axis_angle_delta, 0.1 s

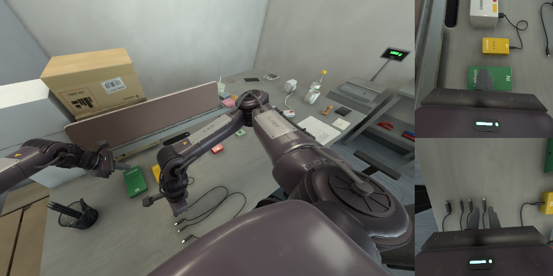R 335 -26 63, 0 17 -99, 100 0 0, 20. L 600 88 106, -3 -57 -82, -100 5 0, 0. Base. Camera 124 -42 666, 57 -37 -74, -54 -84 0

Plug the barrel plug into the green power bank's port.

right position: 0.0 0.1 0.0
left position: 0.0 0.1 0.0
base: 0.0 -0.1 0.0
